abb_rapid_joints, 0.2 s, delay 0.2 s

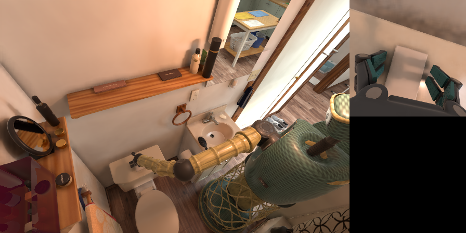R joints 87 -1 -43 73 61 -27 35, 746 -623 326, 0 -34 -94, -100 0 0, 102. Torso joints 785. Camera 854 -24 1720, -36 -51 -78, -88 46 10
MoveAbsJ [86.5,-0.6,-43.0,73.1,61.4,-26.7,34.7], vmax, fine, tool0;
g_MoveTo 101.7;
Set_torso [784.8];

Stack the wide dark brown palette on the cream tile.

MoveAbsJ [87.9,-0.9,-42.8,74.5,61.2,-26.5,34.1], vmax, fine, tool0;
g_MoveTo 101.6;
